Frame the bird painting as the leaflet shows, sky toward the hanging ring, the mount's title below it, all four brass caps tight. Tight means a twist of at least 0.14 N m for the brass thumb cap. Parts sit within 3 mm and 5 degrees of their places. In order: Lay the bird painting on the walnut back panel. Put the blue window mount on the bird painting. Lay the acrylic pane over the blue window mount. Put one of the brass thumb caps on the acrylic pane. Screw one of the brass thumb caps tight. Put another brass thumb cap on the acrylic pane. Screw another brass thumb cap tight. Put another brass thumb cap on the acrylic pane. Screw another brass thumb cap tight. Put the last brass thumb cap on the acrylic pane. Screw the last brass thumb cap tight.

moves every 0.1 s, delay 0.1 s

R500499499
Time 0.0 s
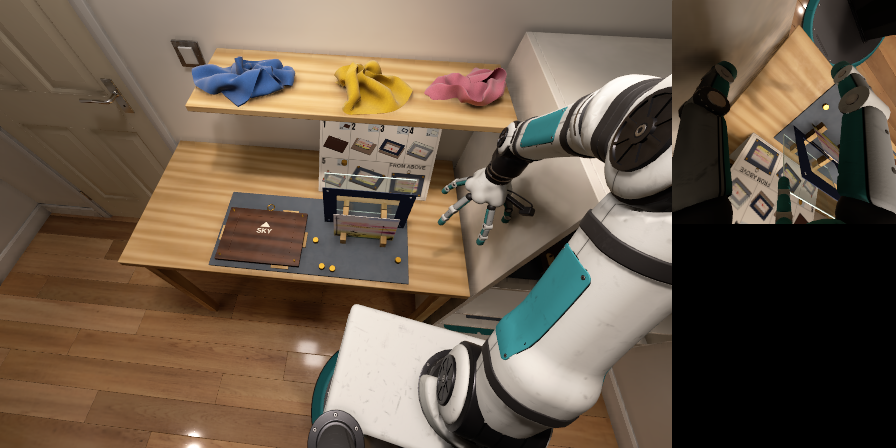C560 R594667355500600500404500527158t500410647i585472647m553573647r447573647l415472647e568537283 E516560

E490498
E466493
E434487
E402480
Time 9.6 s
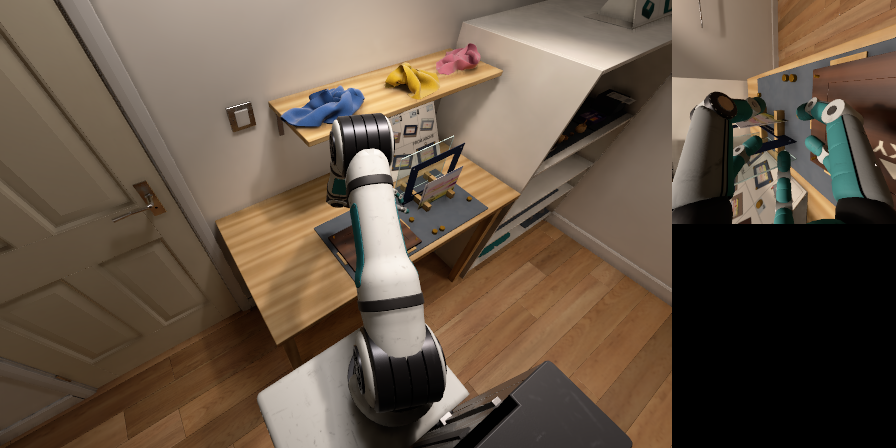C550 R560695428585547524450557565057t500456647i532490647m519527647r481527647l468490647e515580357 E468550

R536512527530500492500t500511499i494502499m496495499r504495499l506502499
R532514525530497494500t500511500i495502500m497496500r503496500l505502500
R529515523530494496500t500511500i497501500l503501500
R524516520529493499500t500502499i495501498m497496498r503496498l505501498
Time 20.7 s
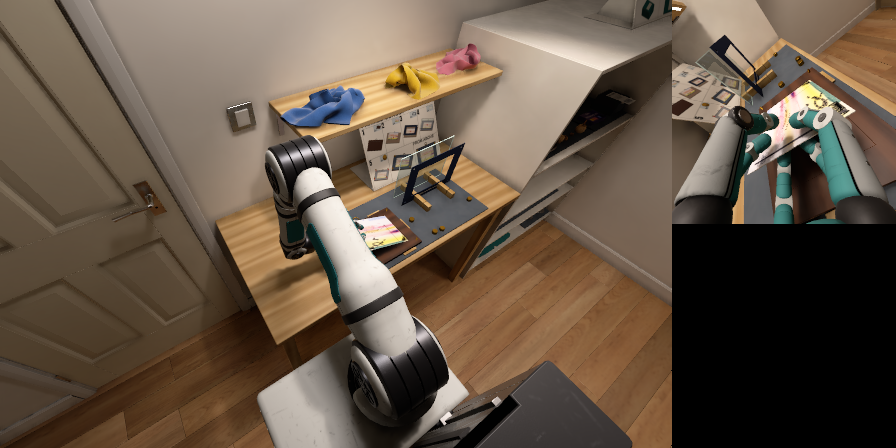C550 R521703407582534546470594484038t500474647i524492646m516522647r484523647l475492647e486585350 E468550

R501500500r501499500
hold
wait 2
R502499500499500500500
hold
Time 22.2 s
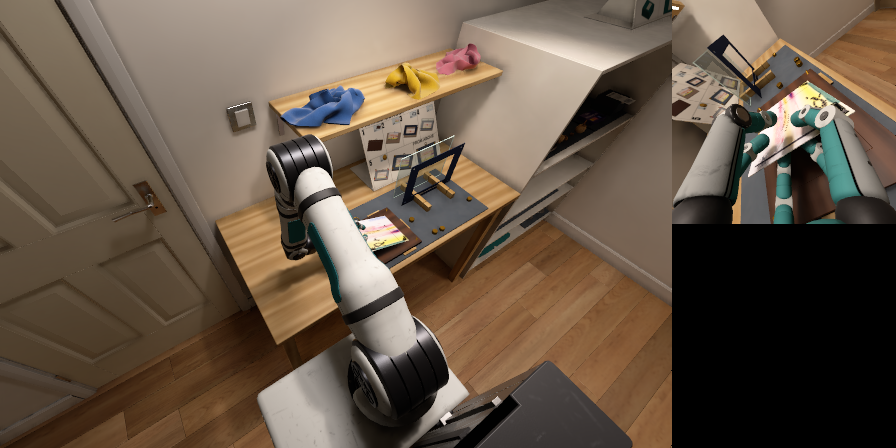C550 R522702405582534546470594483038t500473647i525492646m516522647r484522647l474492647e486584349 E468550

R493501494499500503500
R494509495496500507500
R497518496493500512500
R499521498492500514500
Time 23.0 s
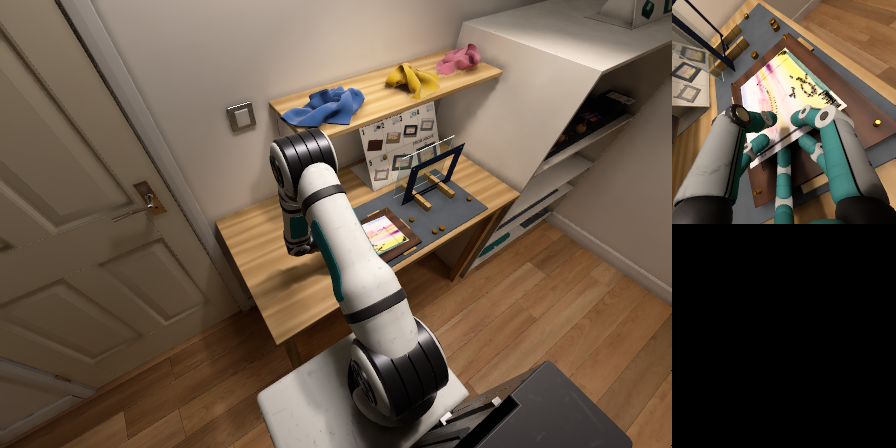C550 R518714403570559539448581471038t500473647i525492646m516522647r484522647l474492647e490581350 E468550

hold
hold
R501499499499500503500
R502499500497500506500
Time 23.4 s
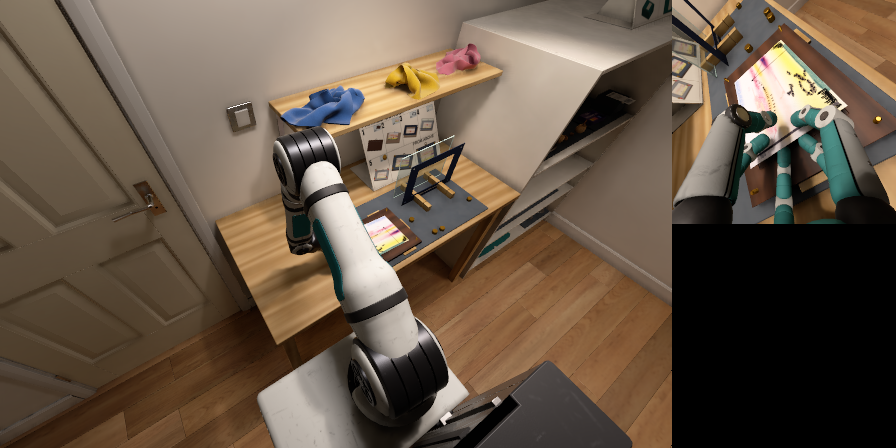C550 R518715403569562538446579470038t500473647i525492646m516522647r484522647l474492647e491579350 E468550

R503500500495500509500
R503500501493500512500
R503500501493501513500
R502500500494500512500
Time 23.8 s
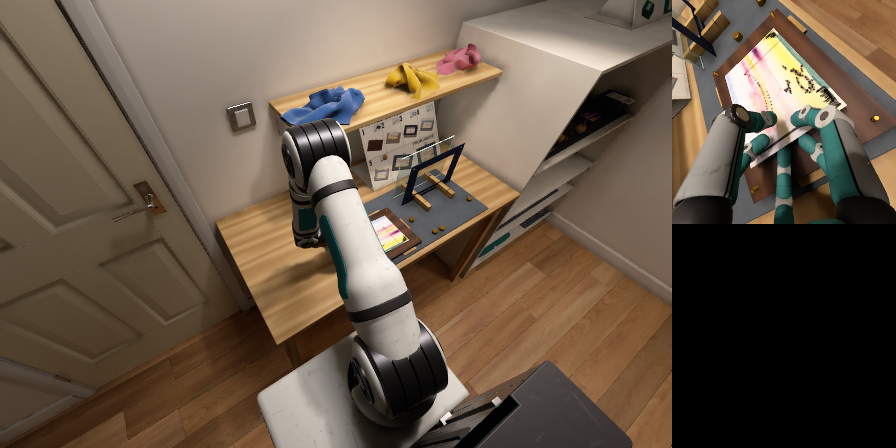C550 R519716403559574532435567464038t500473647i525492646m516522647r484522647l474492647e498573349 E468550

R499500498496500508500
R497500497498500504500
R496500497499500502500
R497499497
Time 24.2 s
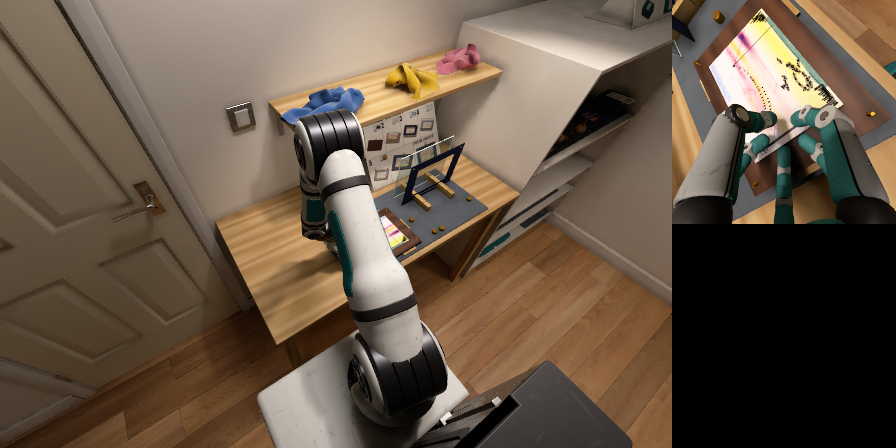C550 R518716402551581528429558461038t500473647i525492646m516522647r484522647l474492647e500571348 E468550

hold
hold
hold
R502494500501500500500
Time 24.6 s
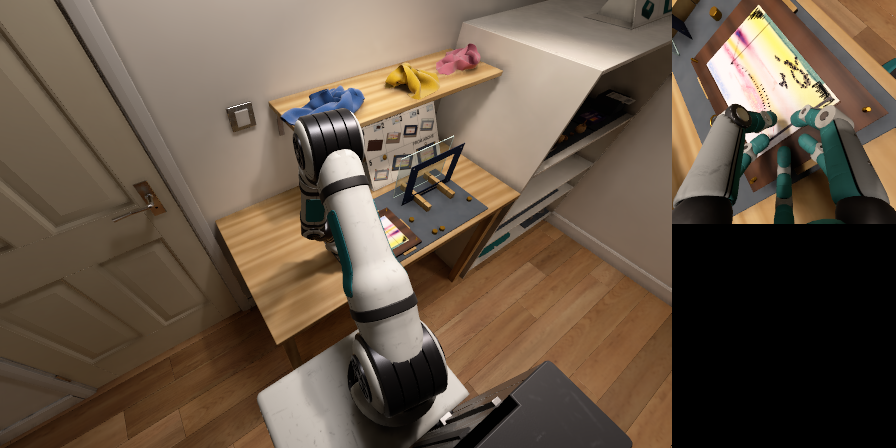C550 R517716402550582528428558461038t500473647i525492646m516522647r484522647l474492647e500571348 E468550

R504488503503501500500
R510482509508504501500
R516479516513507502500
R523479523519509503500
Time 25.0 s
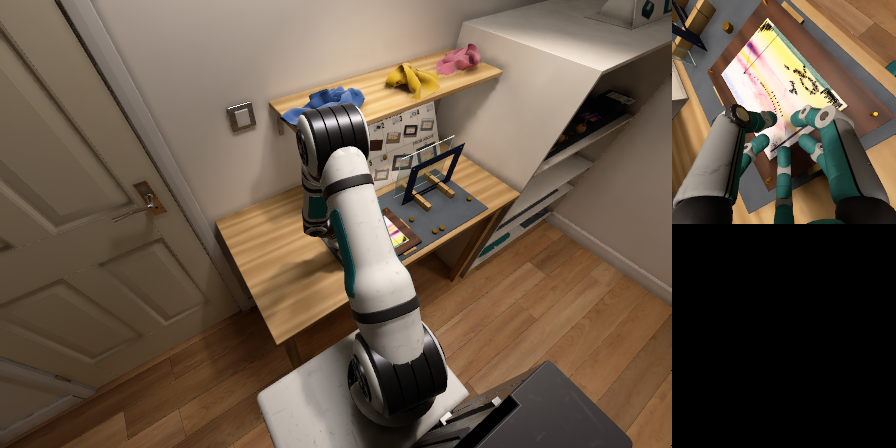C550 R521709406551579534426560472038t500473647i525492646m516522647r484522647l474492647e503567346 E468550

R527483528523511503500
R528489529525512503500
R527494528526512502500
R526496528526512502500
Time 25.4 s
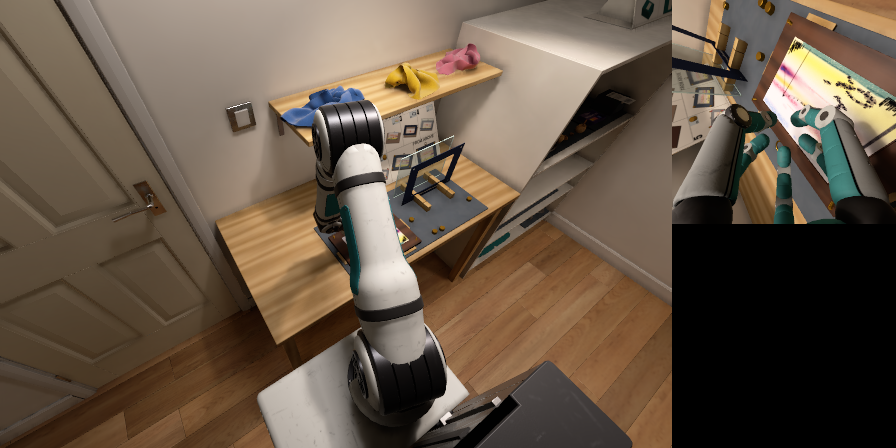C550 R533704420555565552421561508038t500473647i525492646m516522647r484522647l474492647e508569349 E468550

R526498528526511503500
R526499527526511503500
R526499527526512503500
R526498528526512502500
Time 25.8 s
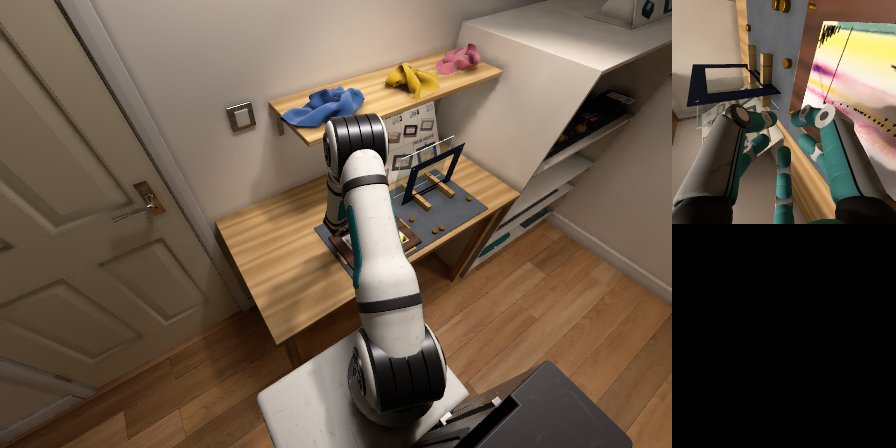C550 R544702433563546563423547544038t500473647i525492646m516522647r484522647l474492647e512579356 E468550

R526498528525512502500
R526499528525512503500
R526499528525512503500
R524498526524511502500
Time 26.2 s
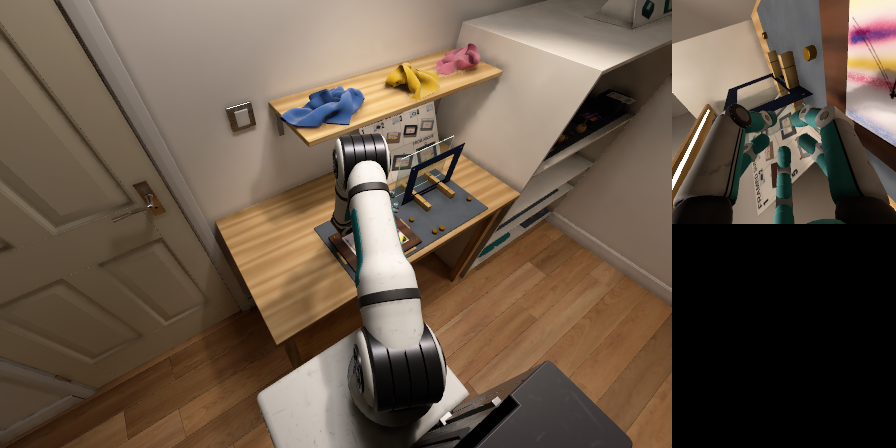C550 R556701446574524563432521571038t500473647i525492646m516522647r484522647l474492647e515594363 E468550

R521498523522510502500
R515499516516507501500
R510499509510504500500
R505499503505502500500
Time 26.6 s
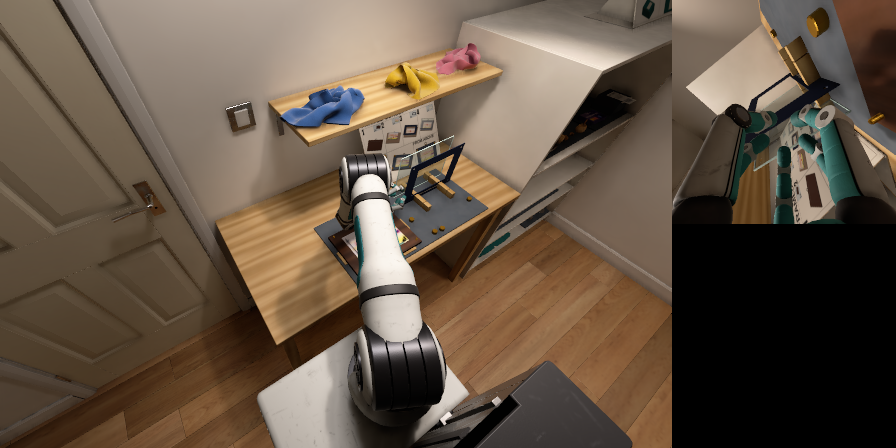C550 R563701453580511559441501581038t500473647i525492646m516522647r484522647l474492647e518606366 E468550

R501499500
hold
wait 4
R499499499
hold
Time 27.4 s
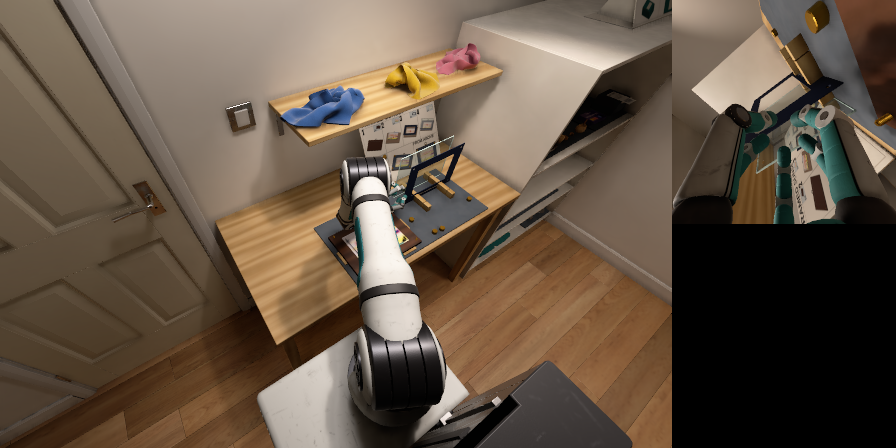C550 R564701454581510558441500581038t500473647i525492646m516522647r484522647l474492647e518606366 E468550

hold
hold
R507499503501502499500
R514499508502503498500
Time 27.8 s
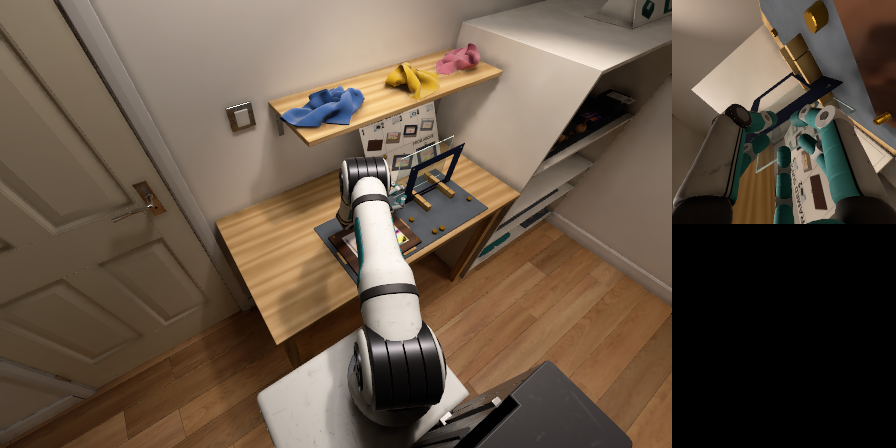C550 R564701455581509558442500582038t500473647i525492646m516522647r484522647l474492647e518608366 E468550

R520499512502503498500
R522499513502503499500
R518499511
R511499507
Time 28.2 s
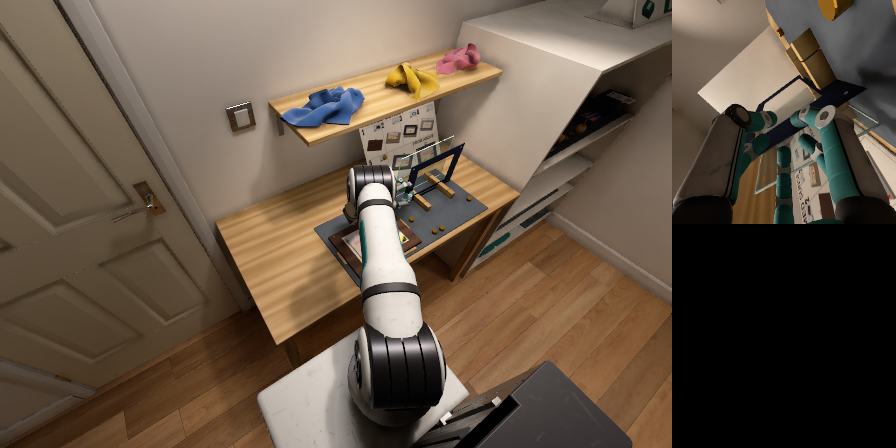C550 R573701460584506554446499584038t500473647i525492646m516522647r484522647l474492647e523614367 E468550

R506498502
R502498499500500499500
hold
R499499499
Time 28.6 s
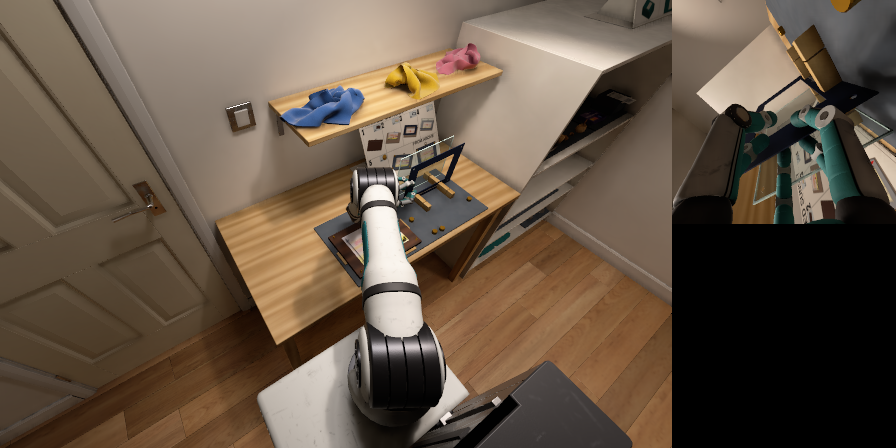C550 R574701461584506554446499584038t500473647i525492646m516522647r484522647l474492647e524614367 E468550

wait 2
Rt500504500i497501500m497496500r502497500l504501500
Rt500505500i496501500m496495500r503495500l506502500
R500499500500501500500t500505500i496501501m496495500r503495500
Rt500505499i496502500m496495499r503495499l506502499
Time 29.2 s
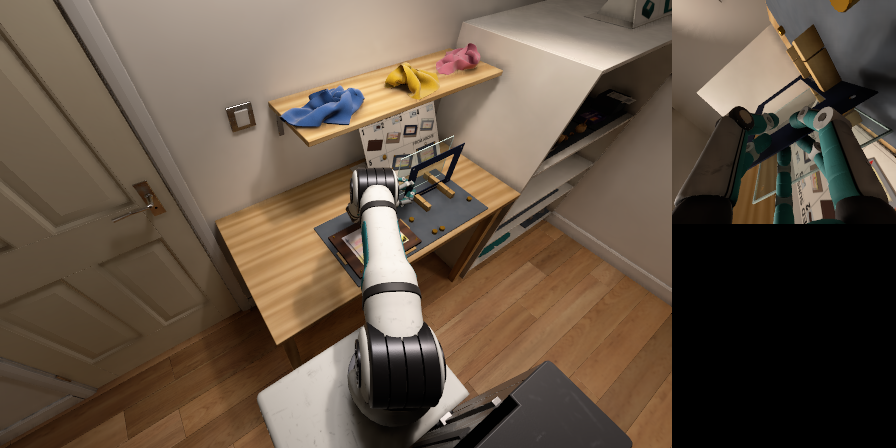C550 R574701461584506554446499584029t500478647i522493647m513518647r487518647l479493647e523615367 E468550

R499499499t500505500i495502500m496495500r504495500l506502500
R499498499501501500500t500505500i494502500m497495500r503496500l505502500
Rt500504500i495502500m497495500r503496500l505502500
R500499499500501500500t500505500i494502499m496495499r504495499l506502499
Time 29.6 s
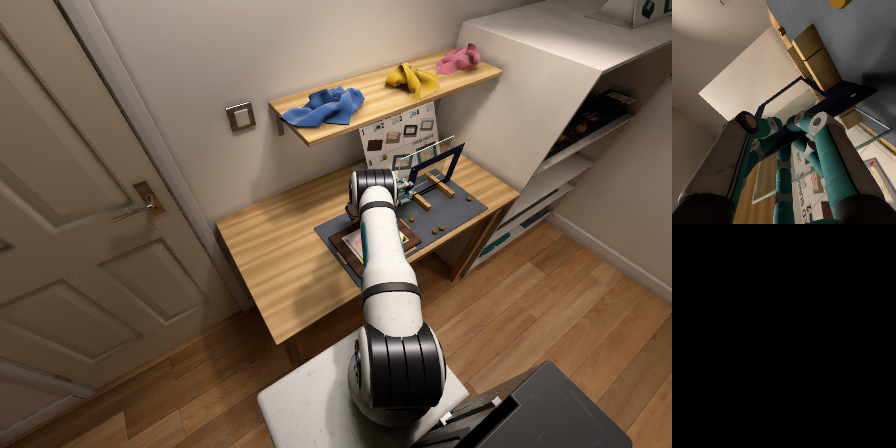C550 R574701461585505553447499585016t500484647i517495647m509513647r490513647l485495647e523615367 E468550

Rt500505500i494502499m496495499l506502499
Rt500505500i495502500m499499499r503496500l506502500
Rt500505500i495502500r500500499l506502500
Rt500505500i494502499r500500499l507503500
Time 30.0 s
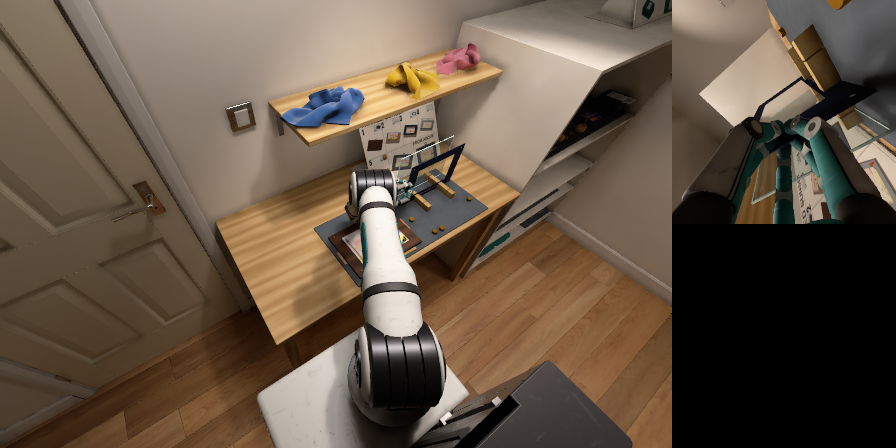C550 R574701461585505552448499585011t500488647i513496647m508512648r492511648l488496648e523616367 E468550

Rt500506499i493502500l508503500
R500499500t500507499i492502501
Rt500506496i492502496m496493496r503494497l510503494
R500498499t500512492i483505487m490485490r509486491l520505486
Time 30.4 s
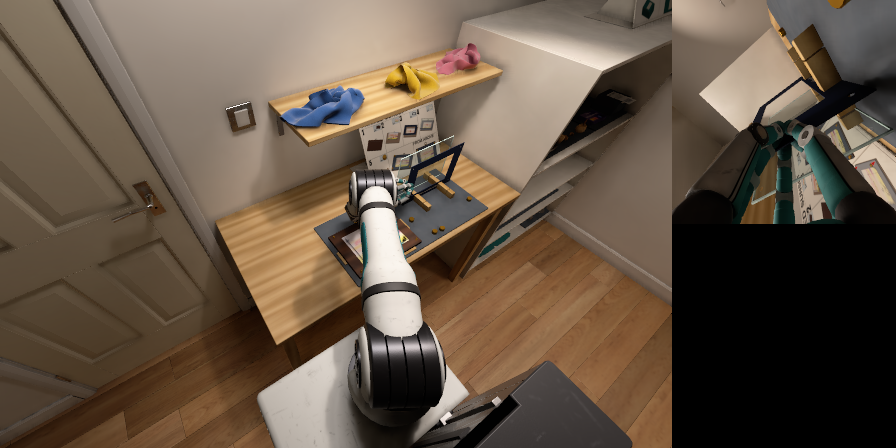C550 R574701462585505552448499585011t500491649i510498650m508513648r492513647l491498650e523616367 E468550

R500494499t500520485i473508476m484477481r515477482l530508476
R500488499t500524482i468509471m482473475r518474476l535510469
R500480499
R500474498t500522484i470509473l534509471
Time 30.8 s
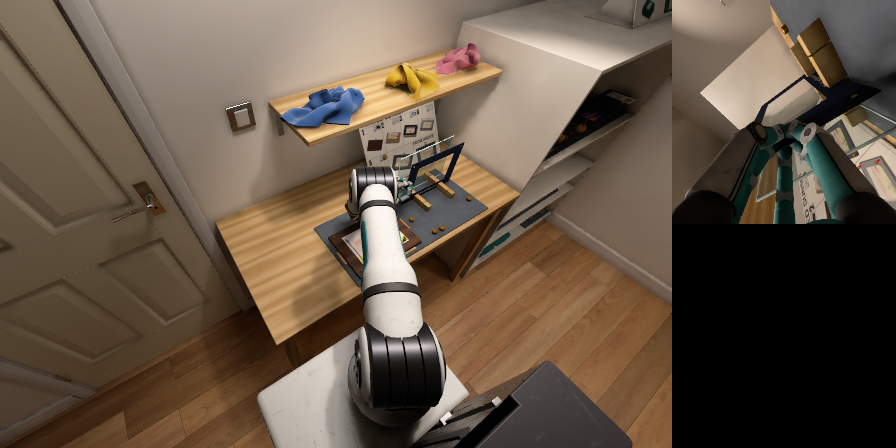C550 R574696461585505552448499585005t500494646i508499647m506510646r494511645l493499648e523611367 E468550

R500470498
R500472499t500521484m483474477
R500479499
R500487499
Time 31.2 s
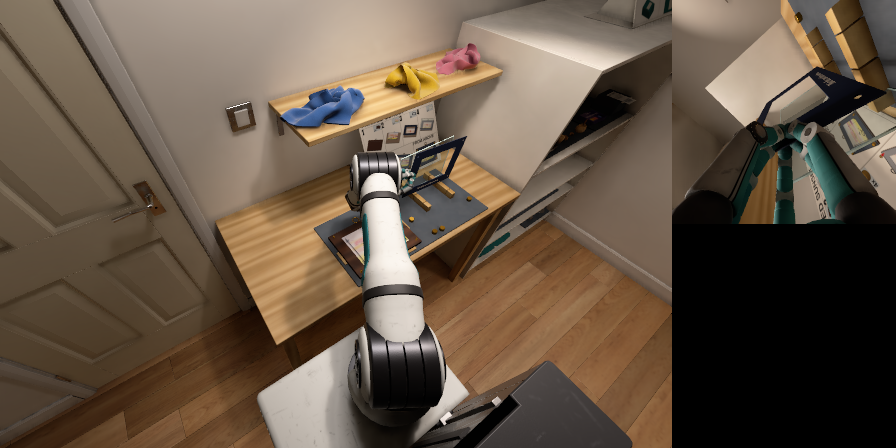C550 R574685461585506552447499585004t500494646i508499646m506510645r494511645l493499648e523601365 E468550

R500493499
hold
hold
hold
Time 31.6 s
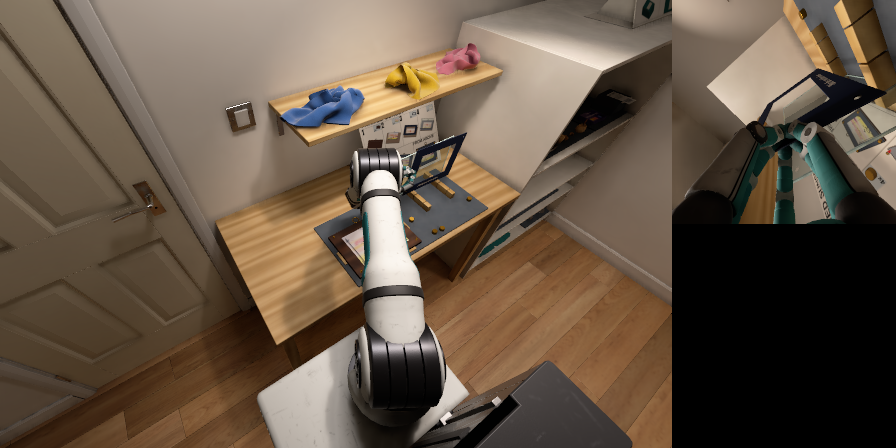C550 R574684461585506552448499585004t500493646i508499646m506510645r494511645l493499648e523600365 E468550

hold
R501496492498500499500
R501493484496499498500
R500488474492498496500
R497486465488497494500
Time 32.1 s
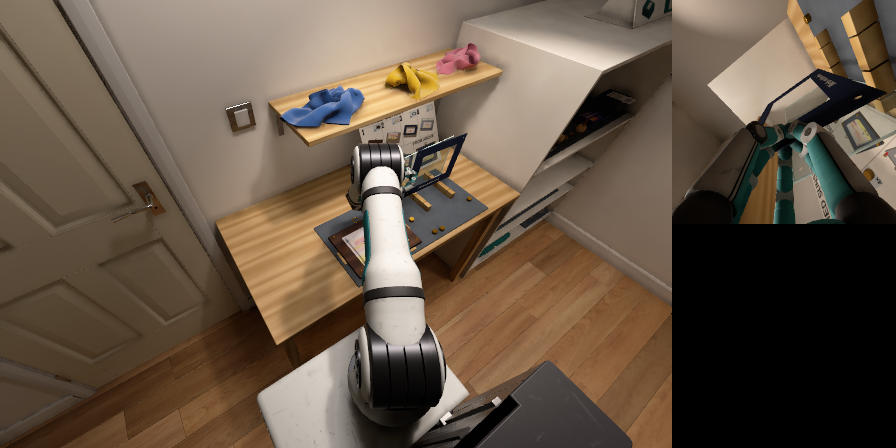C550 R574681455584507553446507584004t500493646i508499646m506510645r494511645l493499648e523593363 E468550

R491488461484496492500
R483493460481495490500
R477496461479495489500
R473498462477495488500
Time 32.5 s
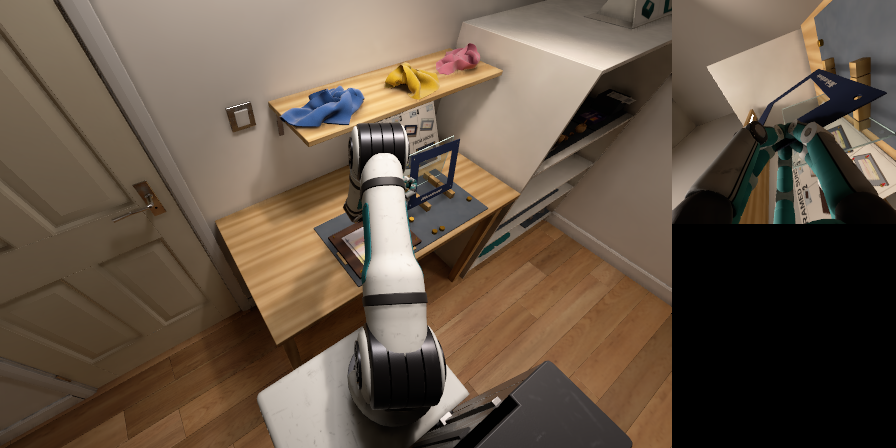C550 R567678438581511558443537573004t500493646i508499646m506510645r494511645l493499648e520580358 E468550

R471499464477495488500
R469499466477495488500
R467500469477495488500
R465501471477494489500
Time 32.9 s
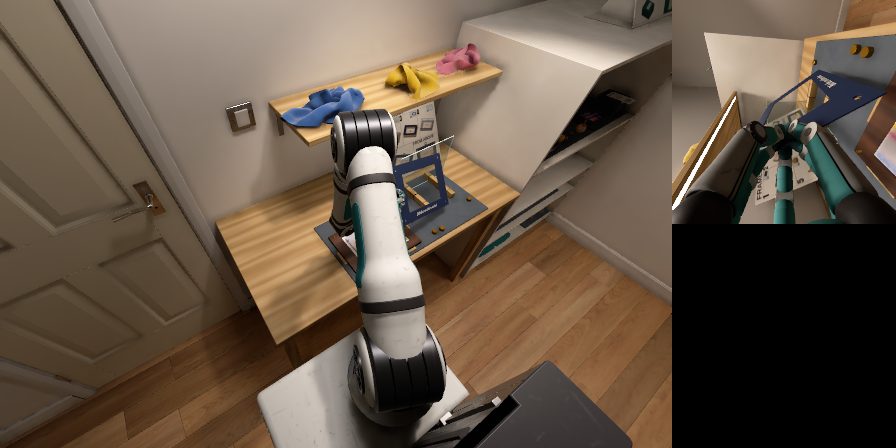C550 R554678424579517559448569549004t500493646i508499646m506510646r494511645l493499648e511572352 E468550

R464501473477494489500
R463501474477495488500
R463501474477495488500
R463502475477495489500
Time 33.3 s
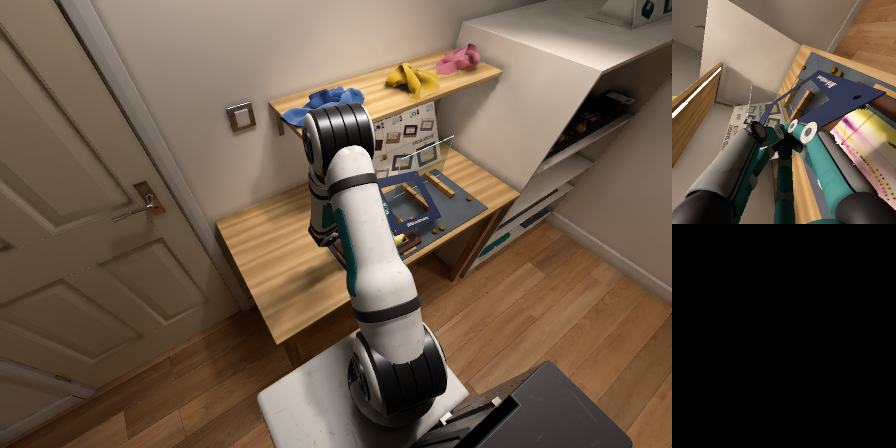C550 R538679412577525559459590517004t500493646i508499646m506510646r494511645l493499648e501567345 E468550

R464506477480495491500
R465510478484496492500
R467513482488497494500
R470514486491498496500
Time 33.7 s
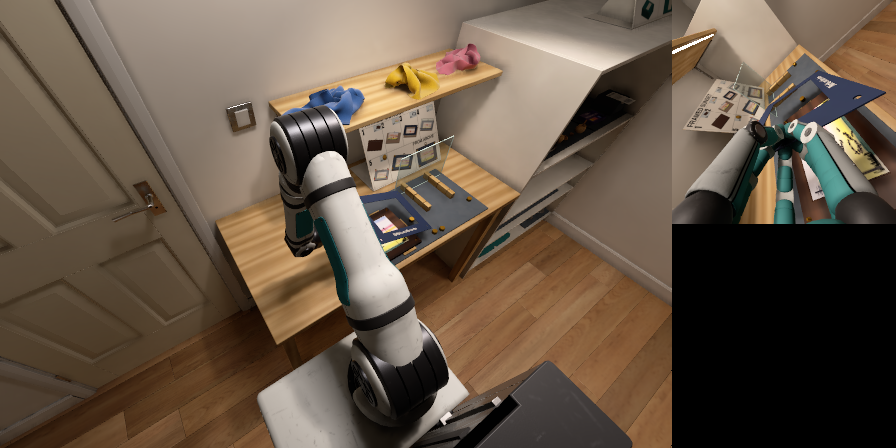C550 R522683403577530557470595491004t500493646i508499646m506510646r494511645l493499648e490567341 E468550

R479512490495499498500
R488507494497500499500
R496503497
hold
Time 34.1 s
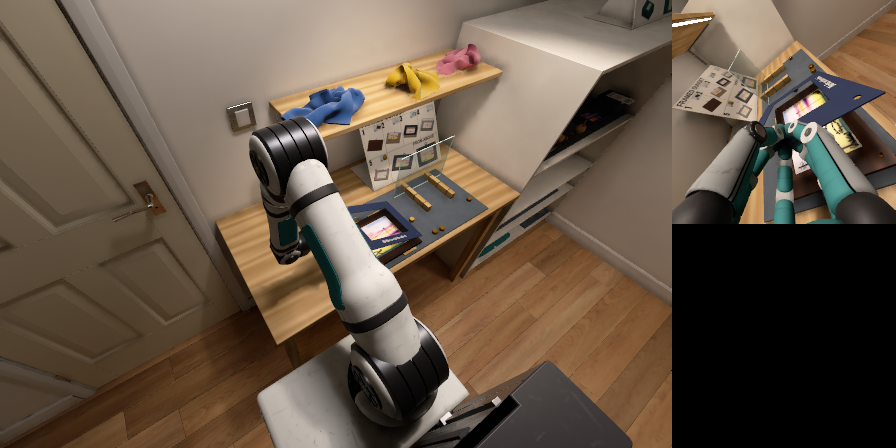C550 R515687399577531556472595485004t500493646i508499646m506510646r494511645l493499648e485570340 E468550

hold
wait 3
R502499500
hold
hold
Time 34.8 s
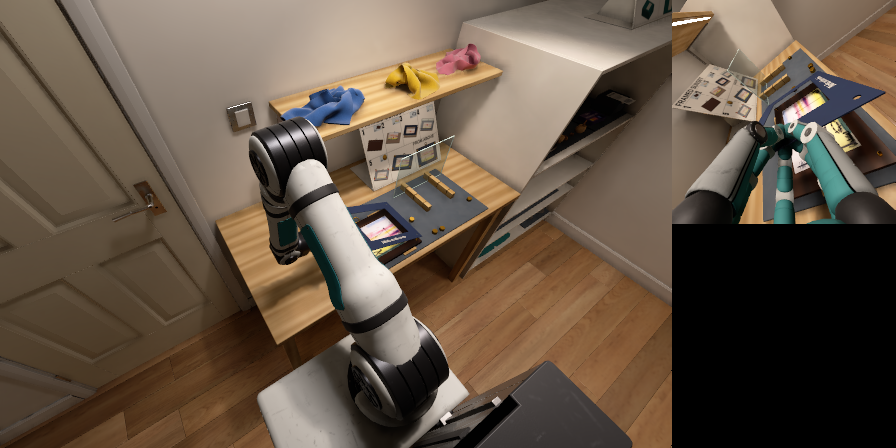C550 R516687400577532556472595485004t500493646i508499646m506510646r494511645l493499648e485570340 E468550

hold
R502503500
R503507500
R504508501499500500500
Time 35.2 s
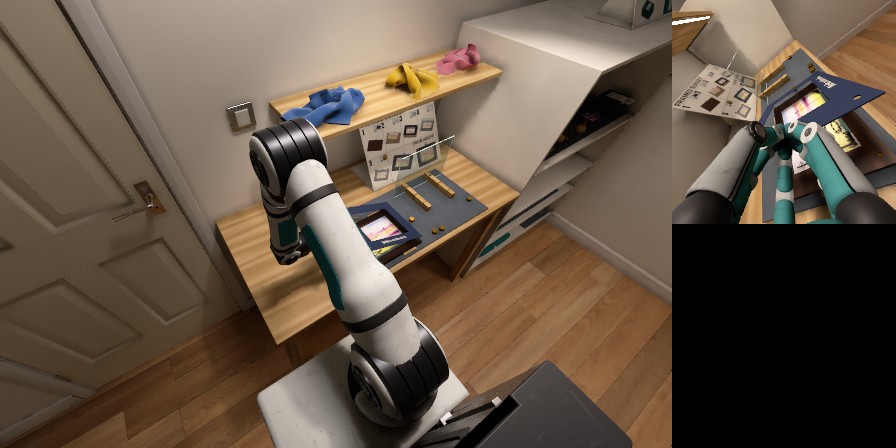C550 R516689400577532556472595485004t500493646i508499646m506510646r494511645l493499648e484572341 E468550

R503506501
R502504500
hold
hold
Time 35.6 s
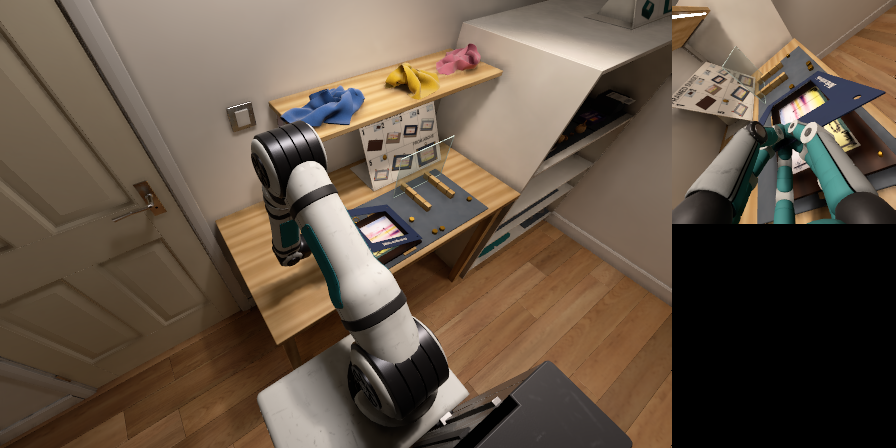C550 R517691400577532555472595484004t500493646i508499646m506510646r494511645l493499648e484573342 E468550

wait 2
R501501499
R501503499
R500504499
R499506499499501501500
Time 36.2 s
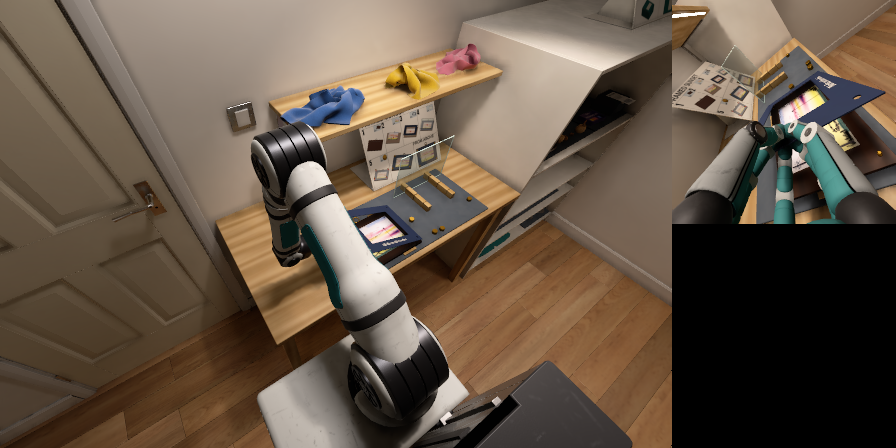C550 R516692400577532555472595484004t500493646i508499646m506510646r494511645l493499648e484574342 E468550

R497512497497500503500
R495519496496500505500i470508474
R495523496495500507500
R495525496495499508500
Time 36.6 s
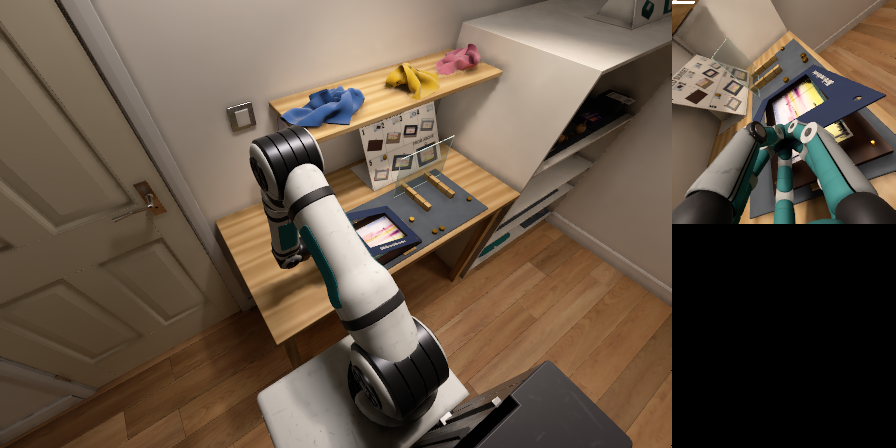C550 R514699399575538553467592480005t500493646i508498646m506511646r494511645l493498648e483577343 E468550

R496526496494499508500i470509474
R496526496494499508500m483473476
R498522497494500507500l533511471
R499516498495500506500m483472475
